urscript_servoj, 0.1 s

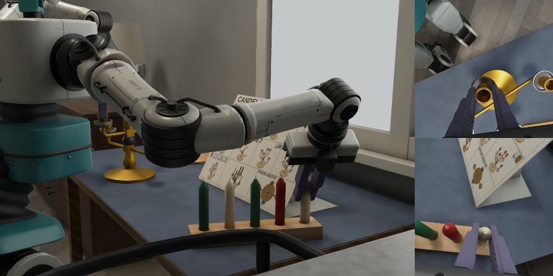R joints 129 120 -117 91 -76 86 -70, 310 -565 91, 40 40 -82, 70 -71 0, 19. L joints 124 28 -105 121 -63 78 47, 330 80 202, 0 0 -100, 63 78 0, 28. Torso joints 259. Base. Camera -581 -980 401, 78 59 -19, 60 -80 0
servoj([2.2492, 2.0934, -2.0385, 1.5797, -1.3266, 1.4994, -1.2200]) # right
rq_move(218) # right
servoj([2.1575, 0.4972, -1.8287, 2.1042, -1.1064, 1.3610, 0.8143]) # left
rq_move(199) # left
set_torso([0.259])
set_base([0.000, 0.000, 0.0000])

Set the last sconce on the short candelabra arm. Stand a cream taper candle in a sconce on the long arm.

servoj([2.2492, 2.0926, -2.0386, 1.5802, -1.3268, 1.4990, -1.2191]) # right
rq_move(255) # right
servoj([2.0912, 0.5135, -1.7685, 2.1028, -1.1400, 1.4071, 0.3533]) # left
rq_move(255) # left
set_base([0.000, 0.000, 0.0005])
